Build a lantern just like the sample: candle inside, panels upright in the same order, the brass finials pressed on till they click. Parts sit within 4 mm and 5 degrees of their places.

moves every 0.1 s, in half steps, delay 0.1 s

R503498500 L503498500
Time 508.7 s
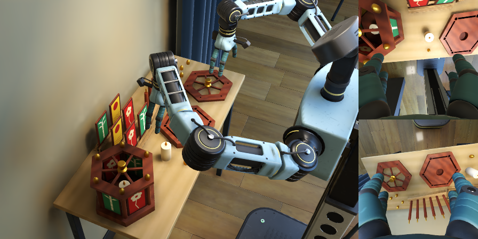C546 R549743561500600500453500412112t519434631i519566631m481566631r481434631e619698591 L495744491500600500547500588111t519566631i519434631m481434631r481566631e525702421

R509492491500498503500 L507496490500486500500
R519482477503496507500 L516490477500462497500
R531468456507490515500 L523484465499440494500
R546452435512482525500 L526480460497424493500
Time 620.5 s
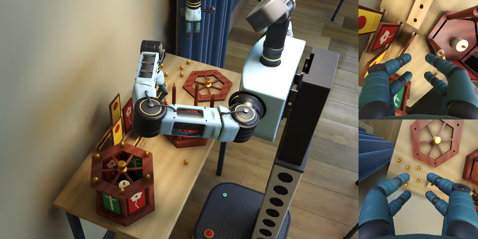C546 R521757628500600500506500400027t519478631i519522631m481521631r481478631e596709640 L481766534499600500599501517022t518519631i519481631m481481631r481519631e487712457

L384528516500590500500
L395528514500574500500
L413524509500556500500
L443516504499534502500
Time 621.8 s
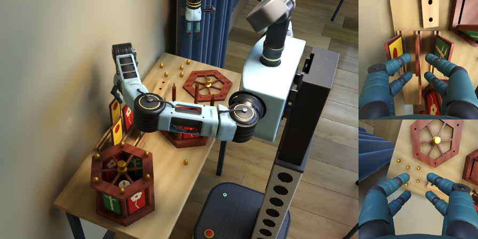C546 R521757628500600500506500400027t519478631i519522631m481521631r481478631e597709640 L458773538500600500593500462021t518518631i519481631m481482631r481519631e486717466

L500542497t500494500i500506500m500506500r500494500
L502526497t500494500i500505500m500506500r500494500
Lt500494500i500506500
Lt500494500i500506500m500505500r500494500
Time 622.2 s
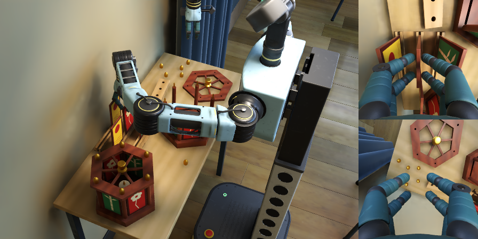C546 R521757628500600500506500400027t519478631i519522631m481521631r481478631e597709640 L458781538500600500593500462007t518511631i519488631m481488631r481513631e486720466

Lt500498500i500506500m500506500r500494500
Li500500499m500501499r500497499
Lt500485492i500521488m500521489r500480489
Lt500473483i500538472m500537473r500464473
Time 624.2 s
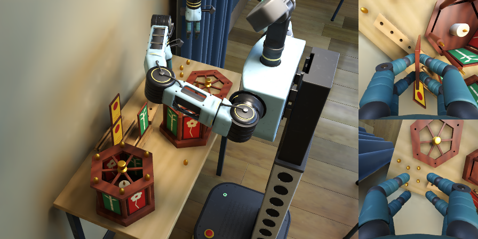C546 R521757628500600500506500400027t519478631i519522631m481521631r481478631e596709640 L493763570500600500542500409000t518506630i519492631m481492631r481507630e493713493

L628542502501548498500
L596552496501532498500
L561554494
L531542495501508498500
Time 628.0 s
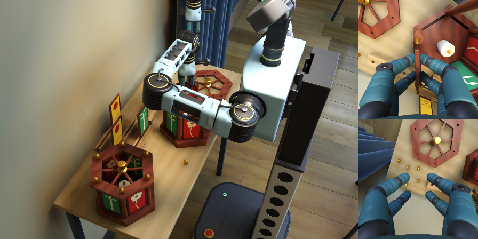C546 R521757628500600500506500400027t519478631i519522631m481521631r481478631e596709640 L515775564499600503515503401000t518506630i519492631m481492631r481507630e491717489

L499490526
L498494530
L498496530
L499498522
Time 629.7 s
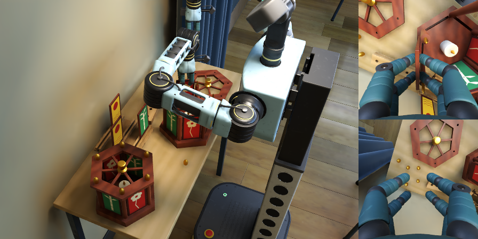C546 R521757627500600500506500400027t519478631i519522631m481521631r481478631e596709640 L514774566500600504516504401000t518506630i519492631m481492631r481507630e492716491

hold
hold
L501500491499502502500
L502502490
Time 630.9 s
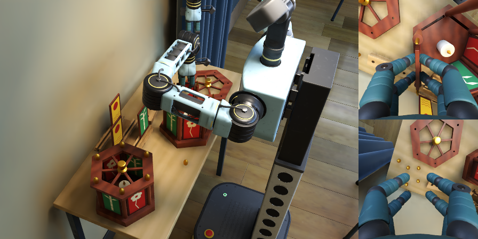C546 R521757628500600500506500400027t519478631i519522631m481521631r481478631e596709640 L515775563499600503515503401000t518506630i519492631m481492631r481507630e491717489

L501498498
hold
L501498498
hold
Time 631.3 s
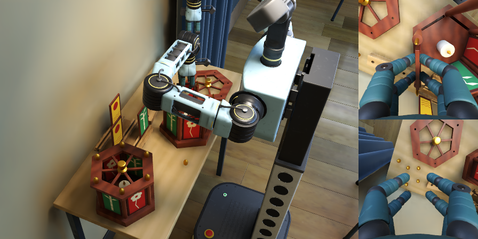C546 R521757627500600500506500400027t519478631i519522631m481521631r481478631e596709640 L515775563499600503515503401000t518506630i519492631m481492631r481507630e491717489

hold
hold
hold
L500492503
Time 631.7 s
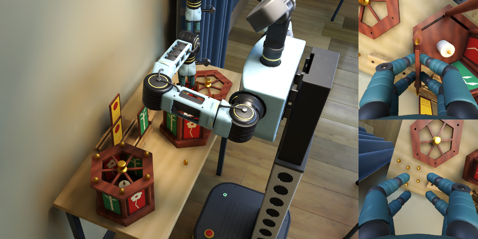C546 R521757628500600500506500400027t519478631i519522631m481521631r481478631e596709640 L515775563499600503515503401000t518506630i519492631m481492631r481507630e491717489

L499486509
L499484519
L499490526
L498494530
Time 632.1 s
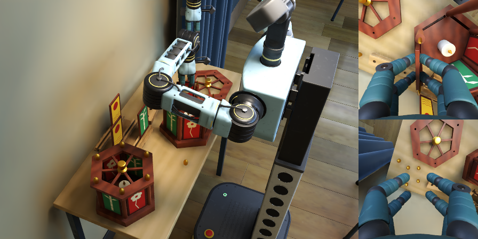C546 R521757628500600500506500400027t519478631i519522631m481521631r481478631e596709640 L515774565499600503515503401000t518506630i519492631m481492631r481507630e492716490

L498498530
L497498522
L498500513
hold
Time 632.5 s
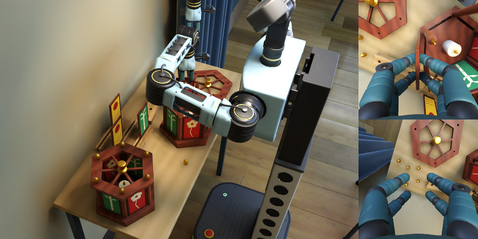C546 R521757628500600500506500400027t519478631i519522631m481521631r481478631e596709640 L514773570499600502515502401000t518506630i519492631m481492631r481507630e494716494

hold
L501498498502500501500
hold
hold
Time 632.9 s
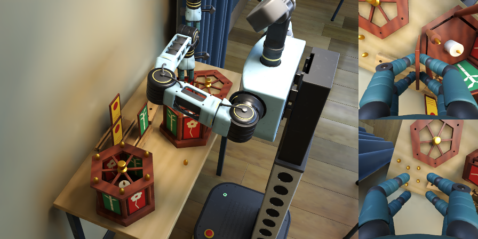C546 R521757628500600500506500400027t519478631i519522631m481521631r481478631e596709640 L514774571499600503515503401000t518506630i519492631m481492631r481507630e494716495

hold
hold
L504500481
L506502467
L507502466
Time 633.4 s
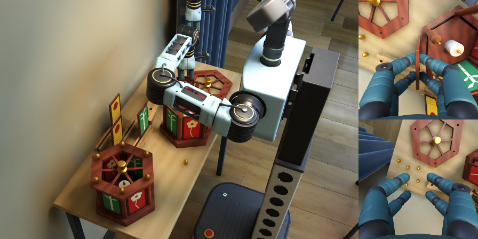C546 R521757628500600500506500400027t519478631i519522631m481521631r481478631e596709640 L514773570499600503515503401000t518506630i519492631m481492631r481507630e494716495

hold
L502500487
hold
hold
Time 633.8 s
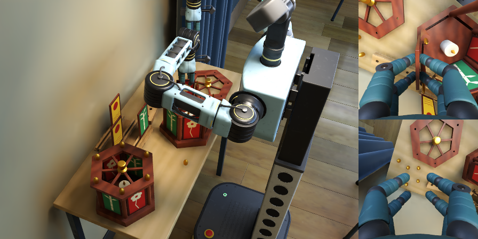C546 R521757627500600500506500400027t519478631i519522631m481521631r481478631e596709640 L515774566499600503515504401000t518506630i519492631m481492631r481507630e492716491

hold
hold
L503500492
L504502488
L503502485
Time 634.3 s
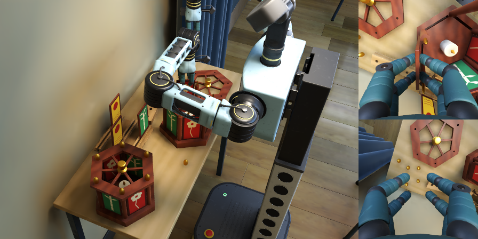C546 R521757628500600500506500400027t519478631i519522631m481521631r481478631e596709640 L514774566499600503515503401000t518506630i519492631m481492631r481507630e492716491

L503502482
L503502485
L502504490
L503508492
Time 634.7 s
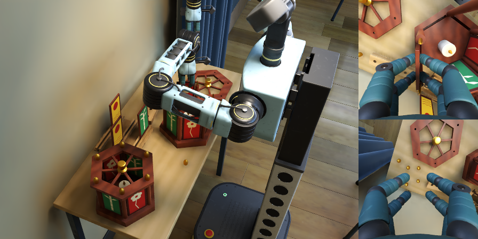C546 R521757628500600500506500400027t519478631i519522631m481521631r481478631e596709640 L515774564499600503515503401000t518506630i519492631m481492631r481507630e492716490

L501510496
L502512497t500470480m500544455r500457458
L501512498
L501514498
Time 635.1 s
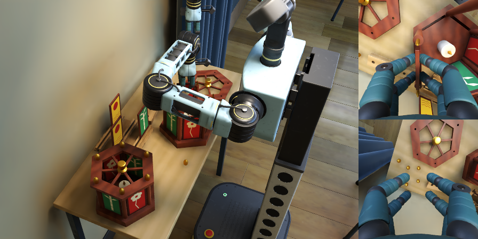C546 R521757628500600500506500400027t519478631i519522631m481521631r481478631e596709640 L515776564499600503515503401000t518506630i519492631m481492631r481507630e491717489

L501514498
L502514497
L502514497
L501514496
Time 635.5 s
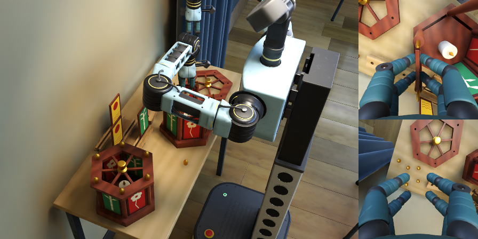C546 R521757628500600500506500400027t519478631i519522631m481521631r481478631e596709640 L515778564499600503515503401000t518507630i519492631m481492631r481507630e491718490

L500514497
hold
hold
hold
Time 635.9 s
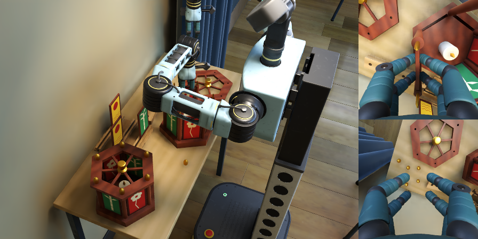C546 R521757628500600500506500400027t519478631i519522631m481521631r481478631e596709640 L515780564499600503515503401000t518507630i519492631m481492631r481507630e491719490

L502500497
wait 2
Lt500477486i500538469m500538469r500464471
L501500498t500492496i500515492m500515492r500486492
Lt500501500i500499500m500499500r500501500
L501496498t500503500i500497500m500497500r500503500
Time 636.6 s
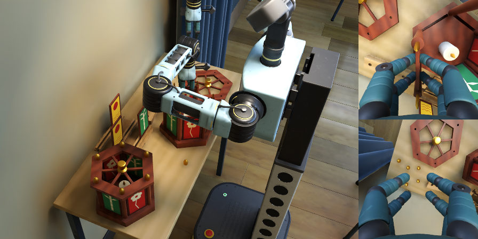C546 R521757628500600500506500400027t519478631i519522631m481521631r481478631e596709640 L515781564499600503515503401000t518508631i519491631m481492631r481508631e491719489

L502476497t500504500i500495500m500495500r500504500
L500452497t500511500i500490500m500490500r500510500
L490426493500498500500r500510500
L476416488500492500500t500507500i500494500m500494500r500507500
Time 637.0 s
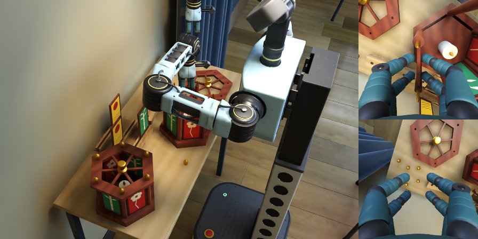C546 R521757628500600500506500400027t519478631i519522631m481521631r481478631e596709640 L515777564499600503515503401014t518515631i519484631m481485631r481514631e491718489

L443422480500482500500t500502500i500498500
L413440468500470500500t500504500i500496500m500496500r500504500
L386460461498456499500r500504500
L370478455498446499500
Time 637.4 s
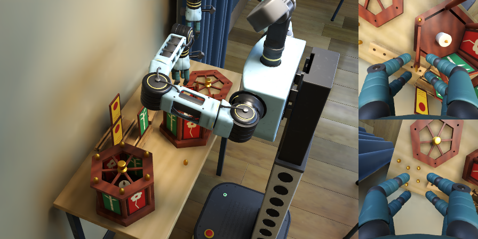C546 R521757628500600500506500400027t519478631i519522631m481521631r481478631e596709640 L506766561499600503524503403025t518521631i519479631m481480631r481520631e490713486

L364492453498436499500
L363502452498430499500
L363508452498428499500
L363512452498426499500
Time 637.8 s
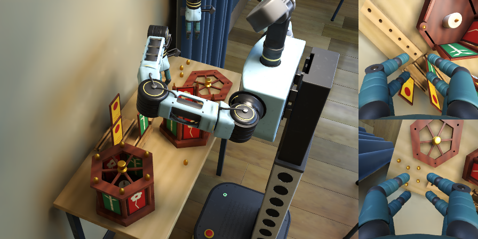C546 R521757628500600500506500400027t519478631i519522631m481521631r481478631e596709640 L485764555499600502555502416030t518523631i519477631m481477631r481523631e488713478

L363514452497428500500
L363516452497432500500
L366518454499438502500
L372522456500446500500
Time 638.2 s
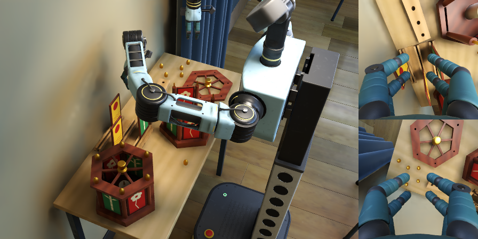C546 R521757628500600500506500400027t519478631i519522631m481521631r481478631e597709640 L464766548500600500581500442030t518523631i519477631m481477631r481523631e487714475

L394524462500460500500
L420526471499472502500
L452518481
hold
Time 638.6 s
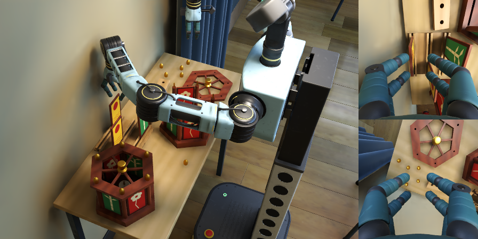C546 R521757628500600500506500400027t519478631i519522631m481521631r481478631e597709640 L448770543501600500592499461030t518523631i519477631m481477631r481523631e488717477

L492504494
hold
hold
hold
L498518499502500501500
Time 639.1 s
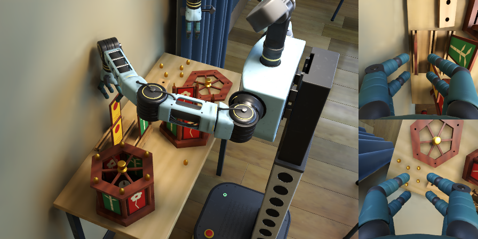C546 R521757628500600500506500400027t519478631i519522631m481521631r481478631e597709640 L446771543500600500593500462030t518523631i519477631m481477631r481523631e488717478

L494538501502500504500t500495500i500505500m500505500r500495500
L494554501
L497556500502502504500i500505500m500505500
L500542500502502504500t500495500i500505500m500505500r500495500
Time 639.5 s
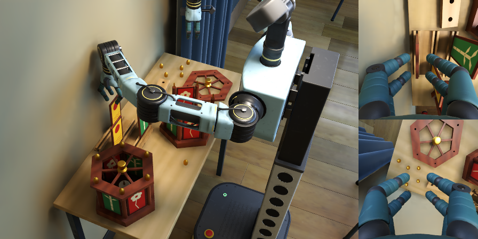C546 R521757628500600500506500400027t519478631i519522631m481521631r481478631e597709640 L445775543499600500593501462024t518520631i519480631m481480631r481520631e488719478

L501526498t500496500i500505500m500505500r500495500
Lt500495500i500505500m500505500r500495500
L502504497t500495500i500505500m500505500r500495500
Lt500495500i500505500m500505500r500495500
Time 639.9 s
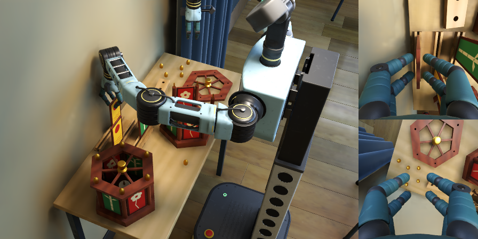C546 R521757628500600500506500400027t519478631i519522631m481521631r481478631e597709640 L445781543497600501592503462013t518515631i519485631m481485631r481515631e488722478

Lt500495500i500505500m500505500r500495500
Lt500495500i500505500m500505500r500495500
Lt500495500i500505500m500505500r500495500
L502494497t500493497i500512495m500512495r500489495
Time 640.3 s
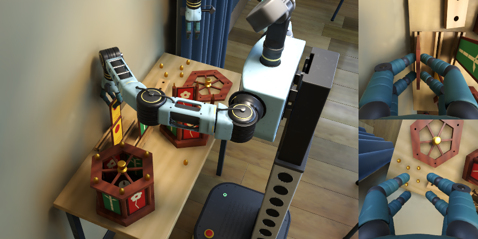C546 R521757628500600500506500400027t519478631i519522631m481521631r481478631e597709640 L445781543497600501592503462003t518509631i519490632m481490632r481510631e488722478

L502478497t500480488i500531480m500531480r500471481
L503456500t500470477i500543461m500543461r500458462
L511434512t500469476i500545457m500544457r500457459
L525422530i500544458
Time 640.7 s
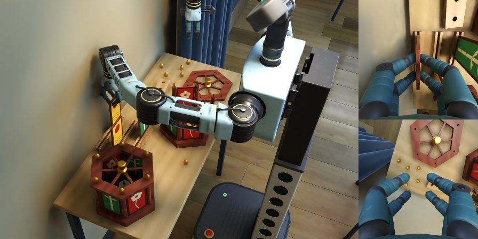C546 R521757628500600500506500400027t519478631i519522631m481521631r481478631e597709640 L445778543497600501592503462000t518507630i519492631m481492631r481507630e488721477

L553432557t500470478r500458460
L578446580500498497500
L608466586
L630480577500496497500
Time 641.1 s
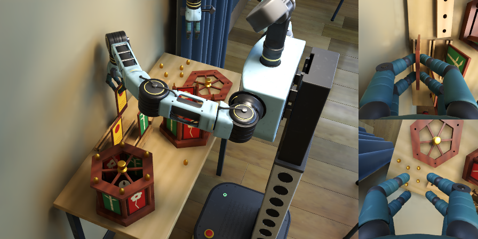C546 R521757627500600500506500400027t519478631i519522631m481521631r481478631e597709640 L453768552497600501592503462000t518507630i519492631m481493631r481507630e489716482

L645492548500496497500e504484508
L652500517
L652512482500498497500
L644522459499498494500
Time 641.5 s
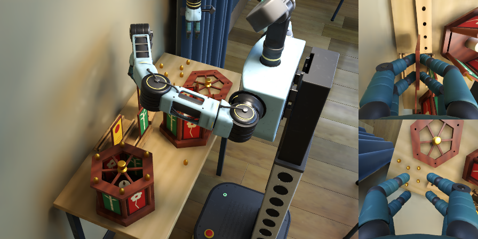C546 R521757628500600500506500400027t519478631i519522631m481521631r481478631e596709640 L474766560498600501593502464000t518507630i519492631m481493631r481507630e490714485

L613534455
L578538462
L544534475
L523524484
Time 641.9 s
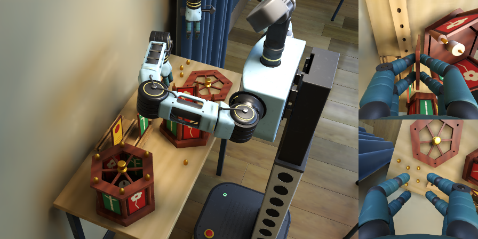C546 R521757627500600500506500400027t519478631i519522631m481521631r481478631e596709640 L490771554499600501593501464000t518507630i519492631m481493631r481507630e488714478

hold
hold
hold
hold
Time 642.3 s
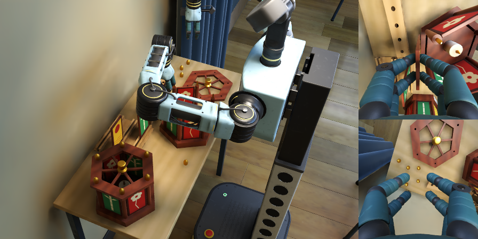C546 R521757628500600500506500400027t519478631i519522631m481521631r481478631e596709640 L492774553500600500593500464000t518507630i519492631m481493631r481507630e488715477

hold
L512500494500500503500
L520500489
L526502487501502506500
L526502487
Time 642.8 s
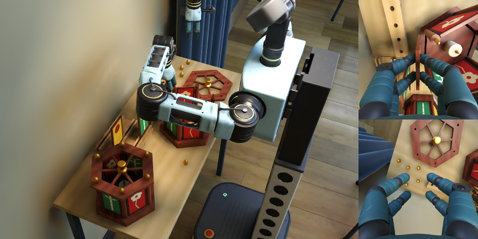C546 R521757628500600500506500400027t519478631i519522631m481521631r481478631e596709640 L493774553499600500593501464000t518507630i519492631m481493631r481507630e488715476

hold
L512500494
hold
Lt500471479
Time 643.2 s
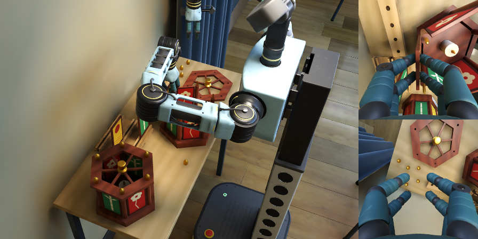C546 R521757628500600500506500400027t519478631i519522631m481521631r481478631e596709640 L496774552498600501593502464000t518507630i519492631m481493631r481507630e488715475

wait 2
L504498498
L508500496499502502500
L512502494
L515502493
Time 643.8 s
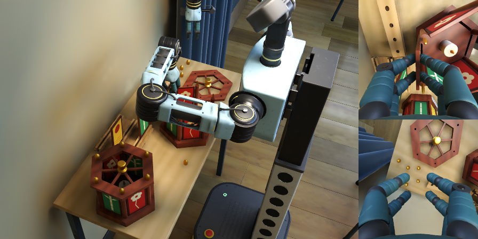C546 R521757628500600500506500400027t519478631i519522631m481521631r481478631e596709640 L497774552498600500593502464000t518507630i519492631m481493631r481507630e488715475

L513502492
L512502494
L507506493
L505510496
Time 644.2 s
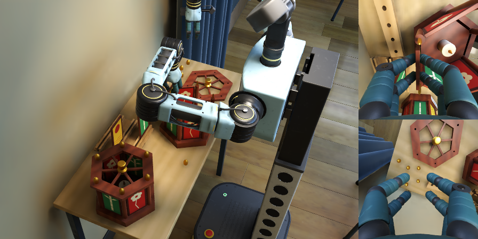C546 R521757628500600500506500400027t519478631i519522631m481521631r481478631e596709640 L499775551497600500593503463000t518507630i519492631m481493631r481507630e488715475

L502512497
L502512497
L502514497
L502514497
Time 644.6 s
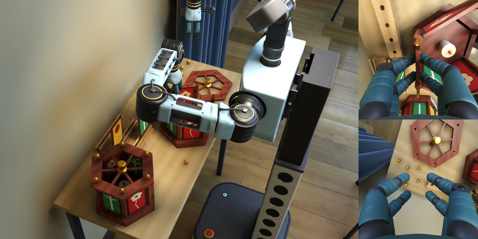C546 R521757628500600500506500400027t519478631i519522631m481521631r481478631e596709640 L499776551497600500593503463000t518507630i519492631m481493631r481507630e487716475

L501514498
L501514498
L501514498
L501514498
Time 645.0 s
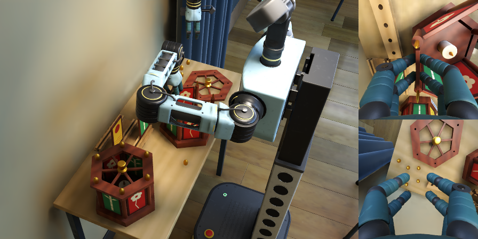C546 R521757628500600500506500400027t519478631i519522631m481521631r481478631e596709640 L499779551497600500593503463000t518507630i519492631m481493631r481507630e487717476

L501512496
hold
hold
Lt500471480i500544457m500544457
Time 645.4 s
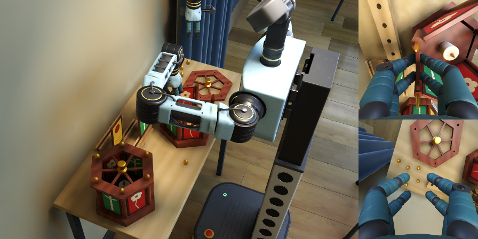C546 R521757628500600500506500400027t519478631i519522631m481521631r481478631e596709640 L499781551497600500593503463000t518507630i519492631m481493631r481507630e487718476

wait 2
L501500498t500484492i500527483m500527483r500474484
Lt500500499i500499500m500499500r500499500
Lt500502500i500498500m500498500r500502500
L502494497t500504500i500496500m500496500r500504500
L502474497t500509500i500491499m500491499r500509499
